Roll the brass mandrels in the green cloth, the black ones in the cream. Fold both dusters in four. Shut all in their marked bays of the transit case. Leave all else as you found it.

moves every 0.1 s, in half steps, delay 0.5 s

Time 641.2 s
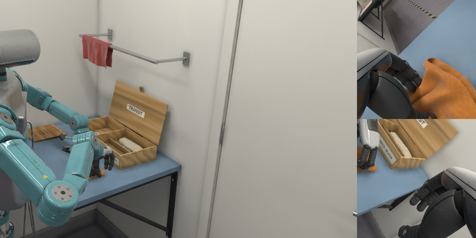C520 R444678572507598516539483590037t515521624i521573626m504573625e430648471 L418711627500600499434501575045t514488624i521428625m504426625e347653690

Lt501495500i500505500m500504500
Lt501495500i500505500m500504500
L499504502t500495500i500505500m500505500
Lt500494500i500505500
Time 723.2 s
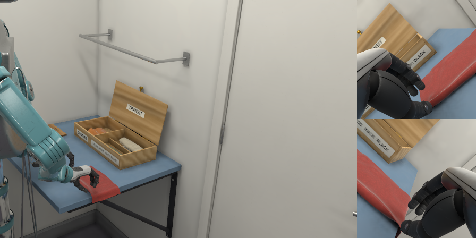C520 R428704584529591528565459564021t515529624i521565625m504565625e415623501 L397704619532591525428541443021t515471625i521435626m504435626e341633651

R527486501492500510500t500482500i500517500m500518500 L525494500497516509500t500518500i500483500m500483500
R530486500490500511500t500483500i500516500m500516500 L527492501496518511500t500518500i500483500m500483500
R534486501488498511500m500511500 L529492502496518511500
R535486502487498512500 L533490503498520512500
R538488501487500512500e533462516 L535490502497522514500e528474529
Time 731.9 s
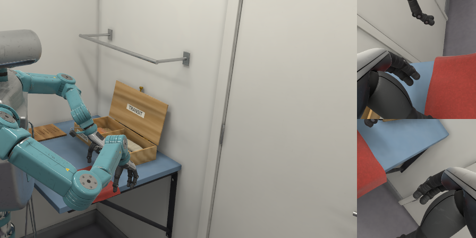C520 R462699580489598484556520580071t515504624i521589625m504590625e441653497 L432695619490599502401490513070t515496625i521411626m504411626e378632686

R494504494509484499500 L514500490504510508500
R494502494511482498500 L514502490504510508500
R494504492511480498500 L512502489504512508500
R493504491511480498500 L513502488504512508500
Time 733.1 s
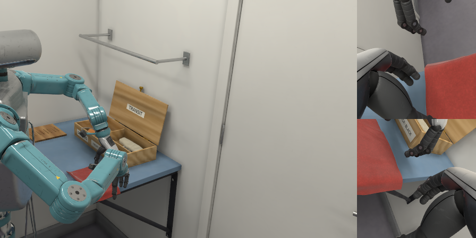C520 R459701577497600504521496598071t515504624i521589625m504590625e436654483 L440696613475596512410472534070t515496625i521411626m504411626e390629677

R494504494512478496500 L515504486505514510500
R493506491515478499500 L515504486505514510500e524492468
R492508493518480504500 L515502486503514510500
R494506494518482509500 L516502484503512510500
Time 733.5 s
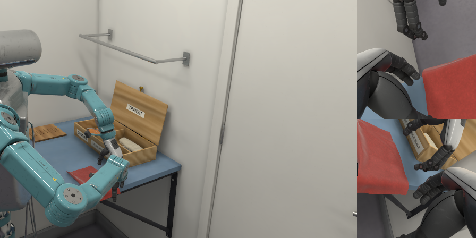C520 R457702575498599513504487599071t515504624i521589625m504590625e434654479 L443696610470594517416465541070t515496625i521411626m504411626e395628672

R492506497518482509500 L516504484505512510500
R490506499518482509500 L516506484507512509500
R488506498519482507500 L517506483507512509500
R487506500519482507500 L517508483509510510500
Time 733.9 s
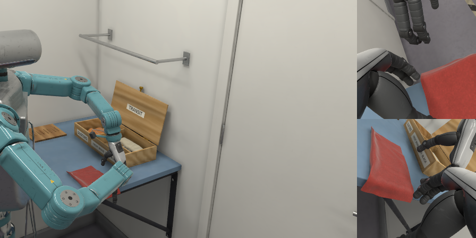C520 R456703574496597523487476596071t515504624i521589625m504590625e432655477 L446697608465590524424457548070t515496625i521411626m504411626e400627665

R487506502518482509500 L517508483509510510500
R486506504518482509500 L517510483509510510500
R486506504518482509500 L517512483509510510500
R485506505516484508500 L516512484510510508500
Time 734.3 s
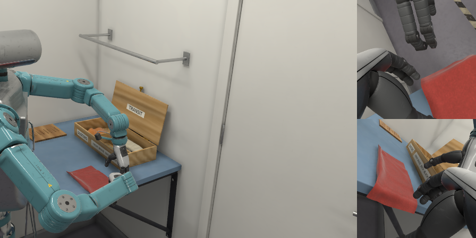C520 R453704574486592535477462590071t515504624i521589625m504590625e429659478 L450698605461587531432450553070t515496625i521411626m504411626e405628657

R485508507516484508500 L514512486510510508500
R485508507516484508500 L510514489507510509500
R485508507515484505500 L508516490507508509500e503520450
R487510508515484505500 L504516495506508506500e499522460
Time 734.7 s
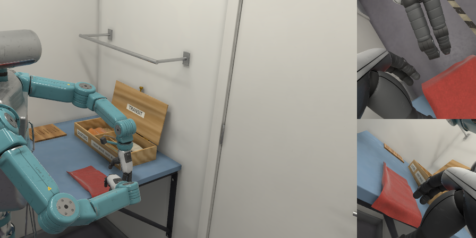C520 R450705575475586546468448579071t515504624i521589625m504590625e428663482 L453699601457581540440441554070t515496625i521411626m504411626e410629646

R486510510514484507500 L501516496505506504500e498520470
R485510512514486507500 L500518500504502501500e497516480
R485512512513486507500 L499526502e496520488
R490510511511488504500 L499528502
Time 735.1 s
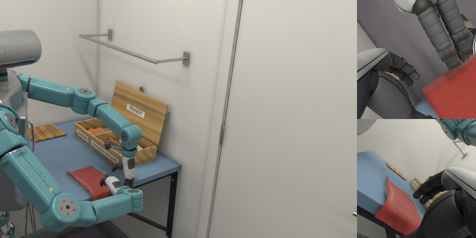C520 R446706576465577553462437568071t515504624i521589625m504590625e427667488 L456702599454575548449434554070t515496625i521411626m504411626e412631633

R490512511511490504500 L497530501
R487518512 L499530504
R486526516 L496532505
R486532516 L496530505
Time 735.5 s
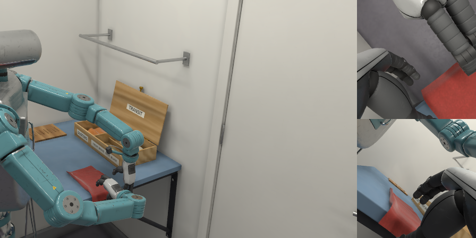C520 R443708579455569556459428555071t515504624i521589625m504590625e427670496 L456706598454572552452430554070t515496625i521411626m504411626e411635626

R486530516500498500500 L496526505
R490520509 L497516503
hold
hold
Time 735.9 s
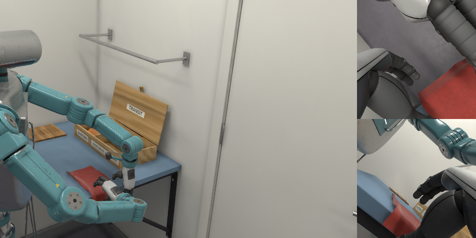C520 R440711581450564558457423548071t515504624i521589625m504590625e427671504 L456712599454572552452430554070t515496625i521411626m504411626e410639624

hold
R499500504 L497500503
R496500505 L494500504
R493500508 L493498508
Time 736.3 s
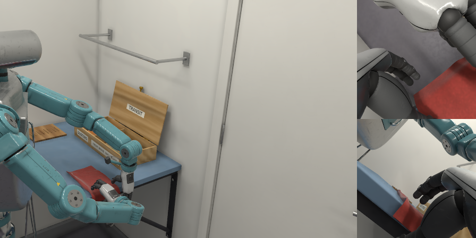C520 R437716584449564558457423548071t515504624i521589625m504590625e426672509 L455717600454572552452430554070t515496625i521411626m504411626e409642623

R491500507 L491498507
R490500509 L491500507
R490500509 L491500507
R490500509 L490500509
R491500507 L490500509
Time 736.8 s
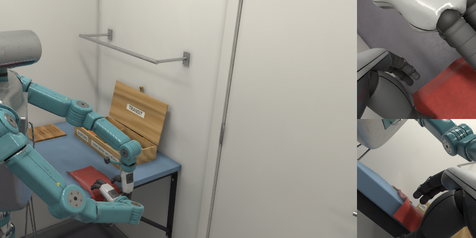C520 R437716584449564557457423548071t515504624i521589625m504590625e426672509 L454717600454572552452431554070t515496625i521411626m504411626e409642625

R493500508 L490500509
R493498508 L492498510e494510517
R490496509 L493496508e493512514
R493494508e503498492 L493494508e495508515
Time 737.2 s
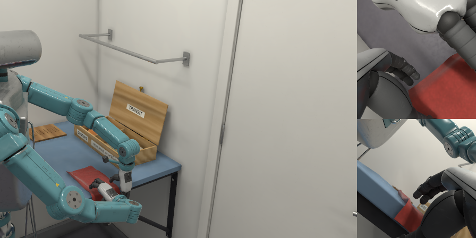C520 R435716586449564557457423548071t515504624i521589625m504590625e425673509 L452717602454572552452431554070t515496625i521411626m504411626e409642629

R496494505 L494494506
R496494505 L496494505
hold
hold
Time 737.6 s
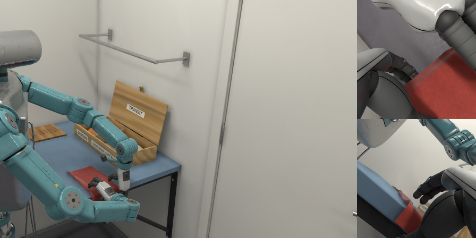C520 R433716588449564557457423548071t515504624i521589625m504590625e424674509 L450717604454572552452431554070t515496625i521411626m504411626e408643634

hold
R500496500 L500498500
R500494500 L500494500
R501492498 L500492500
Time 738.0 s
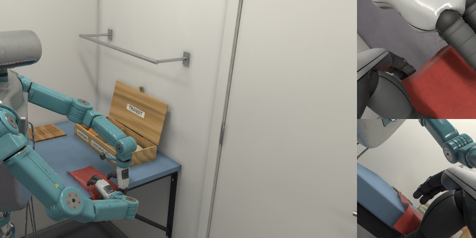C520 R432715590449564557457423548071t515504624i521589625m504590625e424674508 L449715606454572552452431554070t515496625i521411626m504411626e407644637

R501492498 L500492500
R503490499 L503490499
R503488499 L503488499
R501488498 L501488498
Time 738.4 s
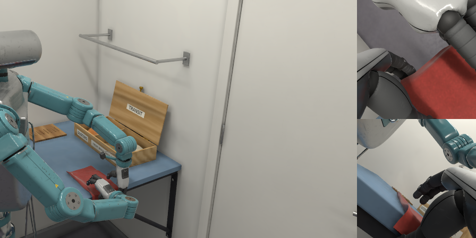C520 R432714590449564557457423548071t515504624i521589625m504590625e424674508 L449715606454572552452431554070t515496625i521411626m504411626e407644637

R501488498 L501490498
R501488498 L501488498
R503488499 L503488499
R503488499 L503488499
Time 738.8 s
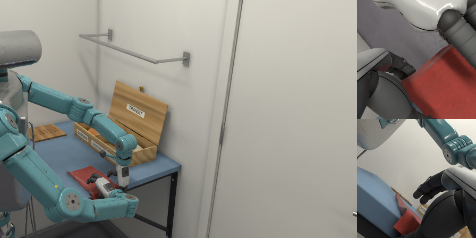C520 R432712589449564557457424548071t515504624i521589625m504590625e425674506 L449713605454572552452431554070t515496625i521411626m504411626e408643637

R501488498 L501488498
R500488500 L501488498
R500490500 L500490500
R499490502 L499490502
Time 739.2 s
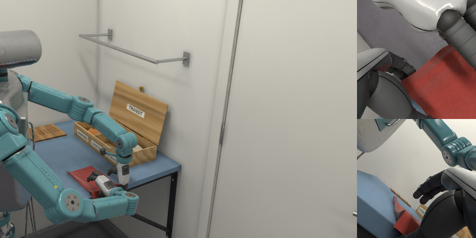C520 R432709589449564557457424548071t515504624i521589625m504590625e425673505 L449710605454572552452431554070t515496625i521411626m504411626e408642638

R497492503 L497492503
R497492503 L497492503
R497494501 L497494503
R499496502
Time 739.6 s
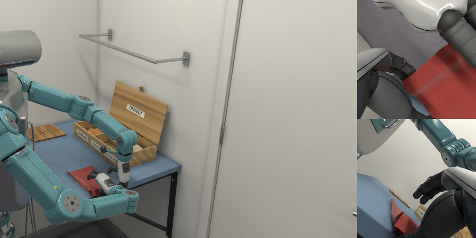C520 R432707589449564557457423548071t515504624i521589625m504590625e425673503 L450708605454572552452431554070t515496625i521411626m504411626e408641638

hold
hold
hold
R501502498t500505500i500495500m500495500 L501500498t500496500i500503500m500505500
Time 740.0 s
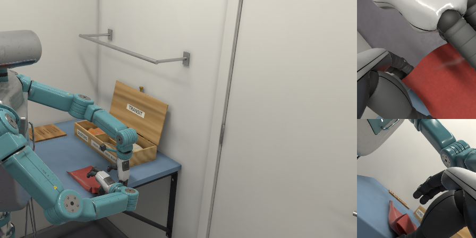C520 R432705589449564557457423548071t515504624i521589625m504590625e425673503 L449706605454572552452431554070t515496625i521411626m504411626e408640639

R501504498 L503502497
R501504498i500495500m500495500 L503504497i500503500
R501504496t500504500i500495500m500495500 L503506497t500496500i500503500m500505500
R501504496t500504500i500495500m500495500 Lt500496500i500504500m500506500
R503506497t500504500i500495500m500495500 L501504498
Rt500504500i500495500m500495500 L501504496t500496500i500504500m500506500
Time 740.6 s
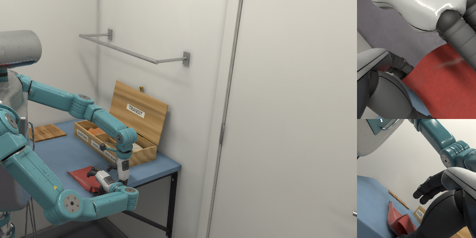C520 R432705589449564557457423548069t515504624i521589625m504589625e425673503 L449706605454572552452431554069t515496625i521411626m504412626e408640640

R503504499t500504500i500495500m500495500 L503504497t500496500i500504500m500506500
R503504499t500504500i500495500m500495500 L503504497t500496500i500504500m500506500
R503504499t500504500i500495500m500495500 L503504497t500496500i500505500m500506500
R501504498t500504500i500495500m500495500 L501504496t500496500i500505500m500506500
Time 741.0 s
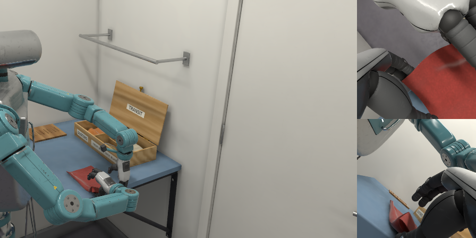C520 R432706589449564558457423548057t515510624i521582625m504582625e425673503 L450707605454572552452431554059t515491625i521415626m504418626e409640638

R501504496t500504500i500495500m500495500 L501504496t500496500i500506500m500506500
R503506497t500504500i500495500m500495500 L503504497t500496500i500506500m500506500
R503506497t500505500i500495500m500495500 L503504499t500495500i500506500m500506500
R501504498t500505500i500495500m500495500 L503504499t500495500i500507500m500506500
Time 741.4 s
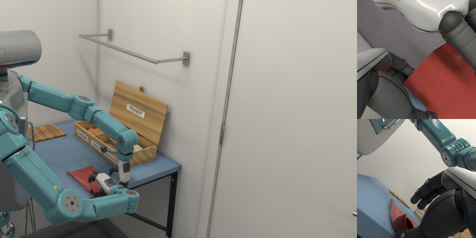C520 R433707588449564558457423548047t515514624i521576625m504576625e425673503 L450707604454572552452430554049t515487625i521420626m504425626e409640637

R501504498t500505500i500495500m500495500 L503504497t500495500i500507500m500506500
R503504499t500505500i500495500m500495500 L501504496t500495500i500507500m500506500
R503504499t500505500i500495500m500495500 L501504496t500494500i500507500m500506500
R503504499t500505500i500495500m500495500 L503504497t500494499i500507499m500507499
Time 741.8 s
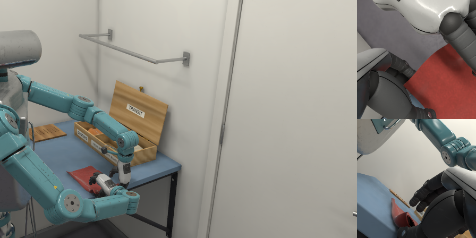C520 R433708588449564558457423548036t515519624i521570625m504570625e425673504 L451708603454572552452430554038t515482625i521426626m504433626e409641636

R501504496t499505500i500495500m500495500 L503504497t500494499i500507499m500507499
R501504496t499505500i500494500m500495500 L503504497t500494500i500506500m500506500
R503504499t500505500i500494500m500495500 L503504499m500505500
R503504499t500506500i500494500m500494500 L503504499t500496500i500505500m500505500
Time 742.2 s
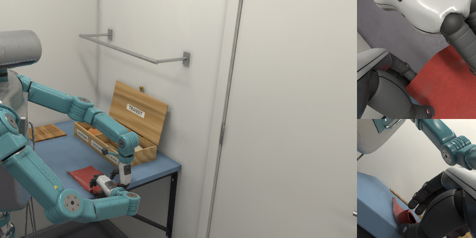C520 R434709587449564557457423548025t516524625i521564625m504564625e425673504 L451709603454572552452430554025t515477625i521434626m504440626e409641634

R503504499t500506500i500494500m500494500 L503504497t500495500i500506500m500505500
R501504498t500506500i500494499m500494500 Lt499494500i500506500m500503500
R501502498t500506500i500493499m500494500 L501502498i500506499
Rt500506499m500495499 Lt500494500i500506498
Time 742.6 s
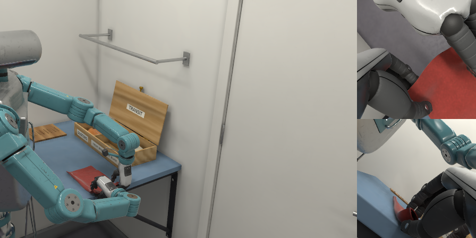C520 R434710587449564558457423548013t515530625i521558626m504558626e425673504 L452710602454572552452431554010t516470624i521442625m504448625e409641633

Lt500493499
Rt501512496i499493497m500495497 Lt500492499
Rt502520493i498489495m500493496 Lt501492497i499505498m500503498
Rt503525490i498485493m501491495 Lt501485495i498510496m501506497
